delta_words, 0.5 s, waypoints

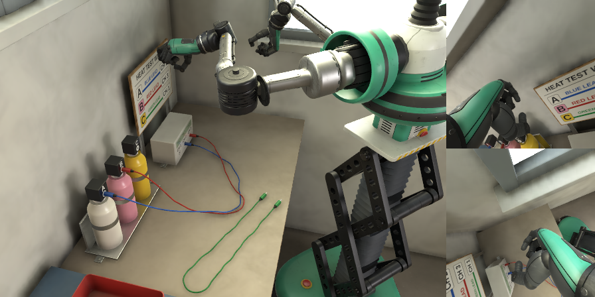R 110 608 1423, -81 59 1, 54 74 40, 14, tips 17 26 106, 17 68 108, 7 43 74, -10 40 66, -21 39 60. L -178 566 1188, -49 87 6, 87 49 -1, 14, tips 17 -26 106, 17 -67 108, 6 -43 74, -10 -40 66, -22 -39 60. Base. Camera 989, 0 60 80, 100 0 0

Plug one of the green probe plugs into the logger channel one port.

R down 1 tipnear 1 open 1t500500500i500499500m500500500r500500499l500500500 L right 60 down 140 near 30 tipnear 2 cw 16 tipleft 1t500500500i500499499m500500500r500500499l500500500 B500500499
